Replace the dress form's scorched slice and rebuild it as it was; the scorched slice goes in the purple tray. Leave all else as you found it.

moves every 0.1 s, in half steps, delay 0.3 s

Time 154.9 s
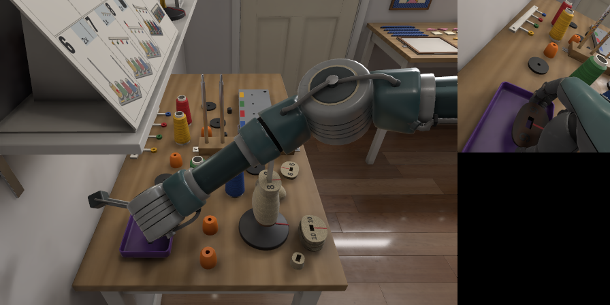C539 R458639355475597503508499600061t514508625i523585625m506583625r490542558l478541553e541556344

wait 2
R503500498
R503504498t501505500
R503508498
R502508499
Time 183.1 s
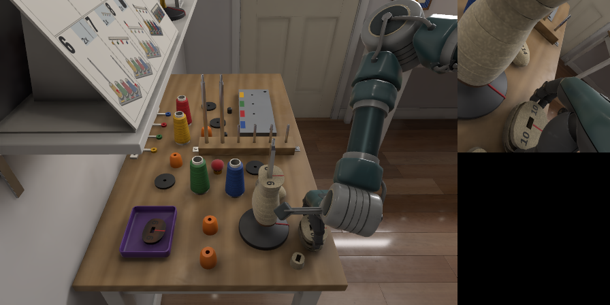C539 R548639353505600501504498600068t515506625i523589626m506588626r490540564l479539558e576545385

Rm500497500r500500497l500501498
hold
R500494497
R500488497i500498500r500501499l500501499
R500480497
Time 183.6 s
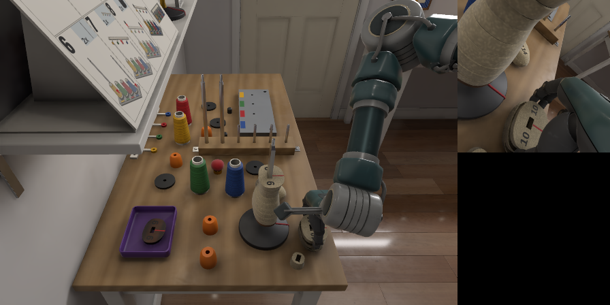C539 R548639353505600501504498600067t515506624i524588625m506587625r490540561l479540555e576545385

R502472499
R499446498r500501499
R497418500
R493398500
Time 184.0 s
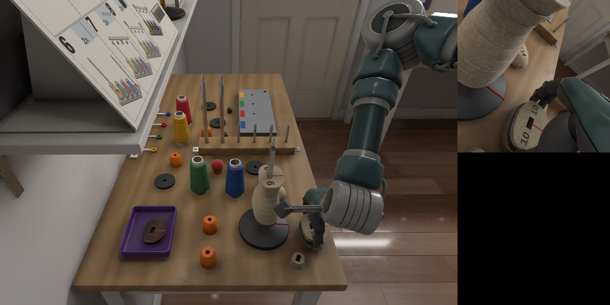C539 R548637353505600501504498600067t515506624i524589625m506588625r490540559l479541553e577544386

R488390504500498500500
R482386505500496500500
R479388508
R473390510502496499500
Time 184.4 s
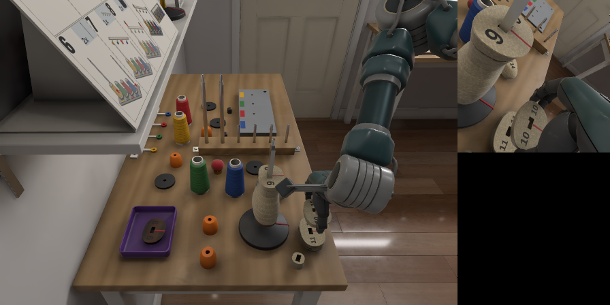C539 R547625353505600501504499600067t515506624i524589625m506588625r490541558l479541553e582538388

R468390513502496499500e520458503
R466390514500494500500e521458502
R468394513500494500500e516454498
R474410511e512456496
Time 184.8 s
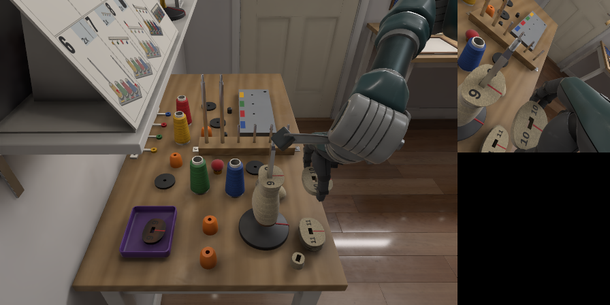C539 R544602355505600501502499600067t515506624i524589625m506588625r490541558l479541553e588529391

R479430508501496502500e508462494
R488462504501498502500e506484498
hold
hold
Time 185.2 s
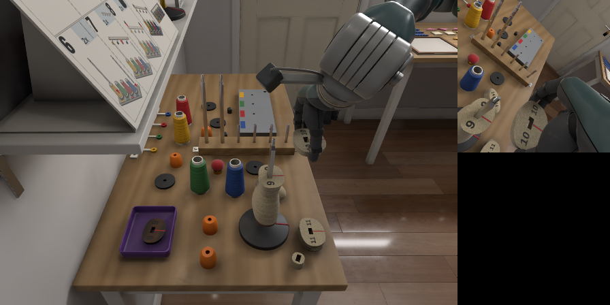C539 R536579359506600501498499600067t515506624i524589625m506588625r490541558l479541553e591520390

hold
hold
hold
hold
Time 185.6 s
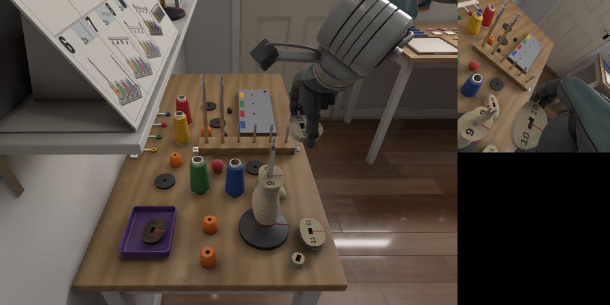C539 R535574359505600502497499600067t515506624i524589625m506588625r490541558l479541553e591518390

R503500498
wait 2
R502498496
hold
R492498496
R478500496502500499500e484482492
R463502497e471474484
R453500496e468478483
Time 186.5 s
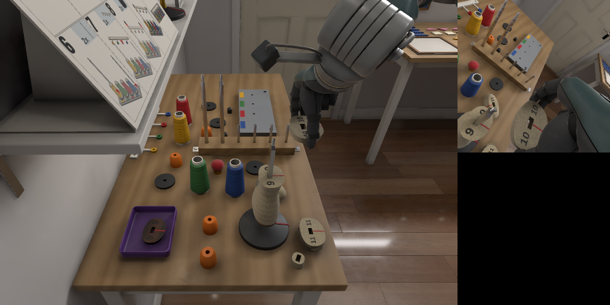C539 R535574359505600502497498600067t515506624i524589625m506588625r490541558l479541553e592518390

R455504495
R463508497502500499500
R476508497
R490504497500500500500
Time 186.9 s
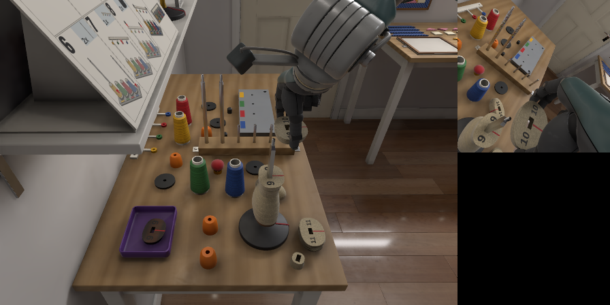C539 R527574359506600502497498600067t515506624i524589625m506588625r490541558l479541553e586514387

hold
hold
hold
R500502497
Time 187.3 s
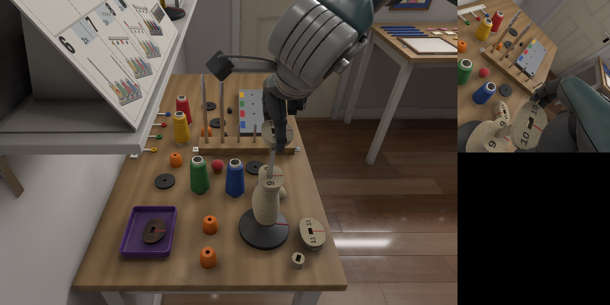C539 R522576359507600502497498600067t515506624i524589625m506588625r490541558l479541553e581513385

R500504497
R502510499
R503512498
R503516498
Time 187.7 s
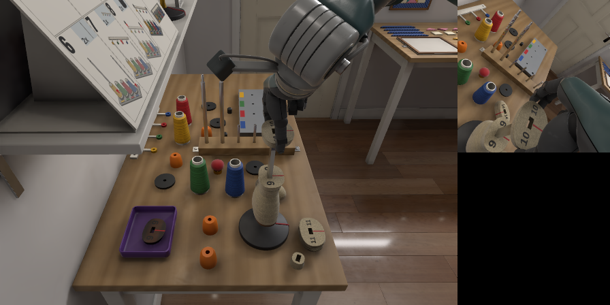C539 R522576359507600502497498600067t515506624i524589625m506588625r490541558l479541553e581513385

R502516496
R502514496
R500510497
R502506499
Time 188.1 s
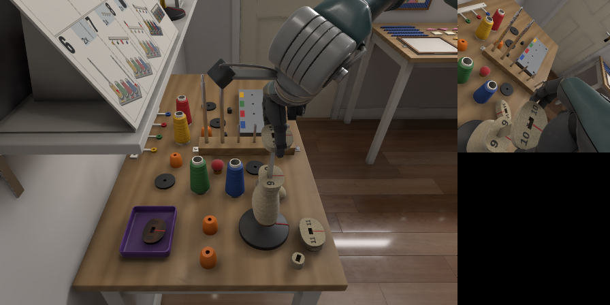C539 R522579359507600502497498600067t515506624i524589625m506588625r490541558l479541553e581514385

hold
hold
hold
hold
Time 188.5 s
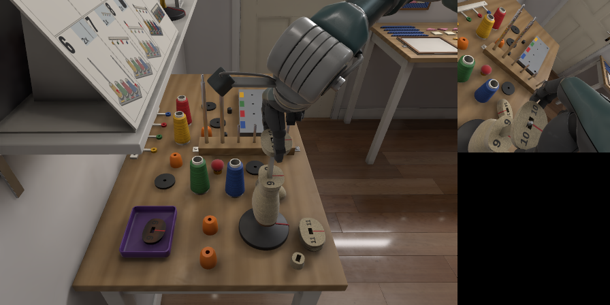C539 R522582359507600502497498600067t515506624i524589625m506588625r490541558l479541553e580515385

R502500496
R502502496
R502504496
R500506497
R500506497
R503506498
R503506498
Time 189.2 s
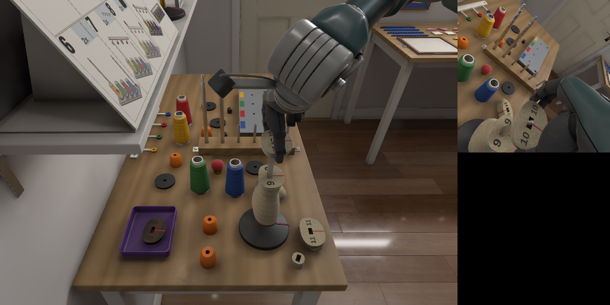C539 R522582359506600502497498600067t515506624i524589625m506588625r490541558l479541553e580516385

hold
hold
hold
R502512496
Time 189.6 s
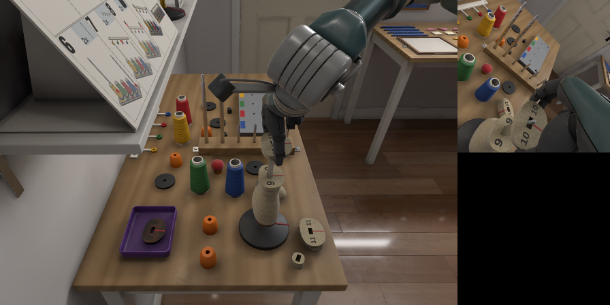C539 R522584359507600502497498600067t515506624i524589625m506588625r490541558l479541553e580516385

R502524496
R502534499
R502538499
R503540498
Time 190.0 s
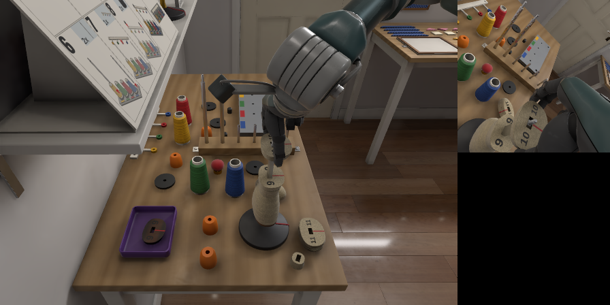C539 R522585359506600502497498600067t515506624i524589625m506588625r490541558l479541553e580517385

R502538496
R502534499e494508499
R502532499
R502524499
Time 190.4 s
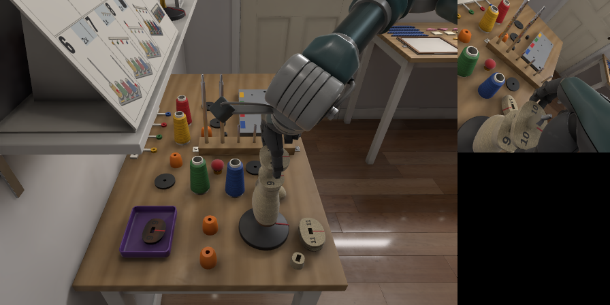C539 R522592359507600502497498600067t515506624i524589625m506588625r490541558l479541553e578520385

R503518498
R502510496500498500500
hold
hold
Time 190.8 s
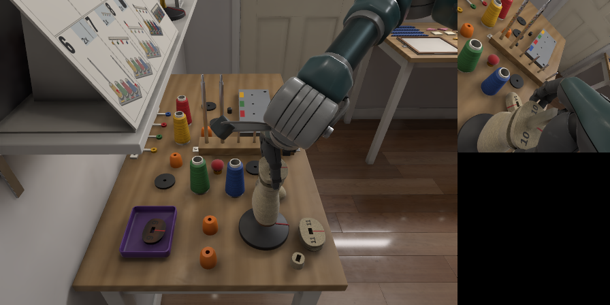C539 R522599359507600502497498600067t515506624i524589625m506588625r490541558l479541553e576522384

hold
R502498499
Rt500504500m500498500
Rt500501500i500499500m500499500
Rt500499500i500501500m500501500
Rt500499500i500502500
Rt500498500i500502500m500502500
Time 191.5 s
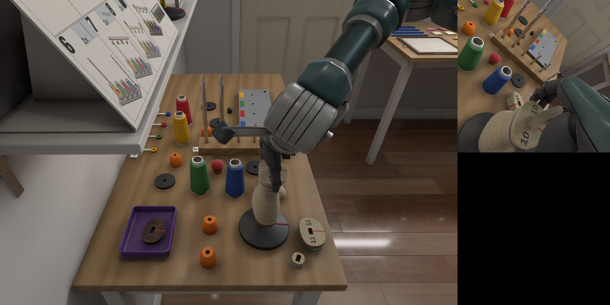C539 R522601359507600502496498600067t515506624i524589625m506588625r490541558l479541553e576522384

Rt500498500i500503500m500503500
Rt500494500i500506500m500506500r500500501l500500501
Rt500489500i500510500m500511500r500498503l500499504
hold
Rr500498503l500500503
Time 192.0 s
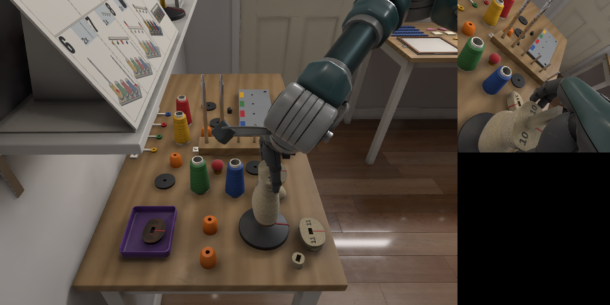C539 R522600359507600502496498600073t515503624i524592625m506591625r490541558l479541553e576522384

Rt500499500r500500502l500500502
Rr500500502
R502494496r500500502
R502476496r500500502l500500501
R500450497
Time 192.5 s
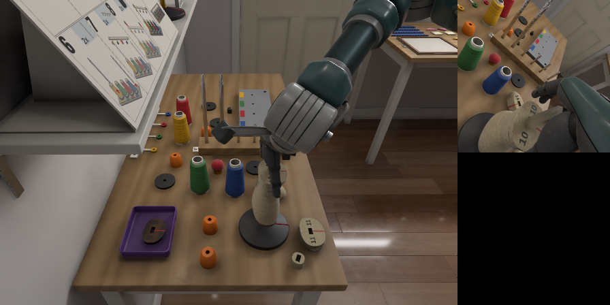C539 R522600359507600502496498600093t515493624i524601625m506601625r490539562l478540557e576522384

R500422497r500501502l501499501
R505408497l501499501
R524430493500502500500
R542468487500504500500
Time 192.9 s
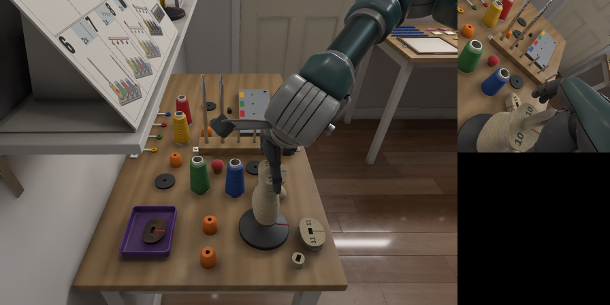C539 R522596359507600502496498600093t515493624i524601625m506601625r490539565l478540558e577521385

R556520485500504500500e520508511
R559560483500504500500
R557586484
R550594487498502501500
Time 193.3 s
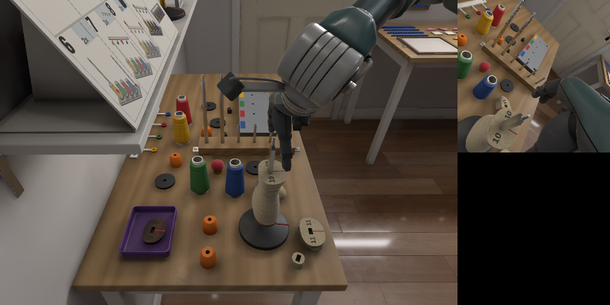C539 R526583358506600502497498600093t515493624i524601625m506601625r491540566l479539559e582517386

R544596489498502501500
R539598490
R536600489500502500500e479538495
R532600490e479542495
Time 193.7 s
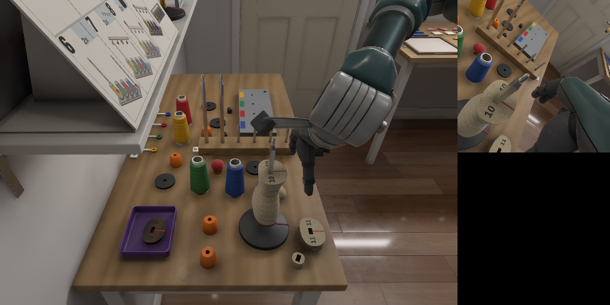C539 R537598355506600502499498600093t515493624i524601625m506601625r491540566l479539559e584523388

R530598491
R526594492498502501500
R518580495e497562495
R508560497e507558500
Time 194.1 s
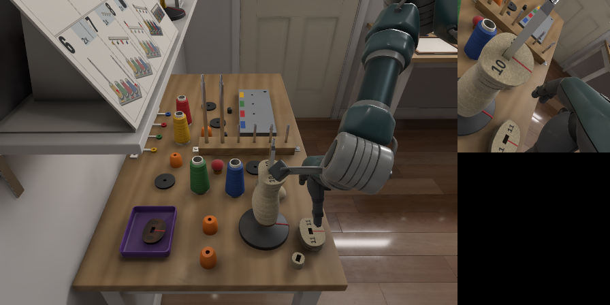C539 R544618354506600502501498600093t515493624i524601625m506601625r491540566l479539559e580531387

R504534499e511538502
hold
R500498497501500502500
hold
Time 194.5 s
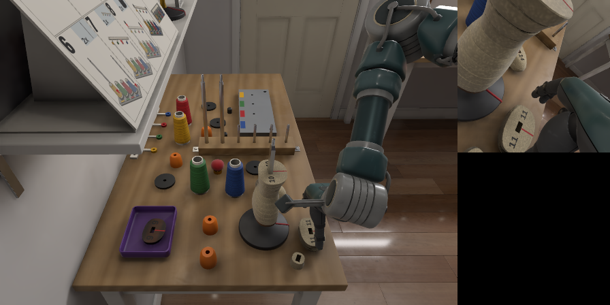C539 R547635353506600501502499600093t515493624i524601625m506601625r491540566l479539559e578543386

hold
hold
hold
R500498500
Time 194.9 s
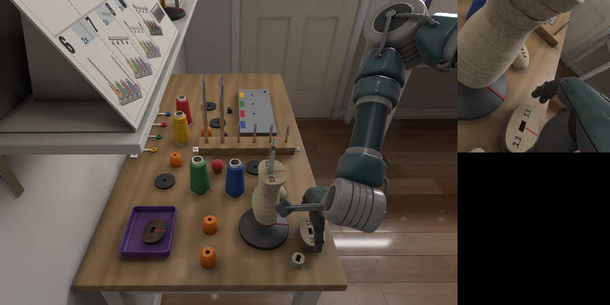C539 R547637353505600501502499600093t515493624i524601625m506601625r491540566l479539559e578545386

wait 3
R503510498500498500500
R503522498
R503528498
R502524496500498500500
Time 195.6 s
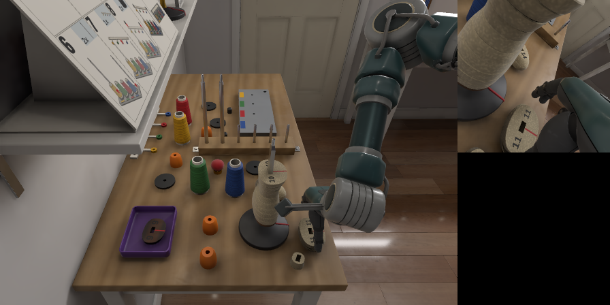C539 R547637353505600501502499600093t515493624i524601625m506601625r491540566l479539559e578545386

hold
hold
hold
R502500499t500502500i500497500m500497500
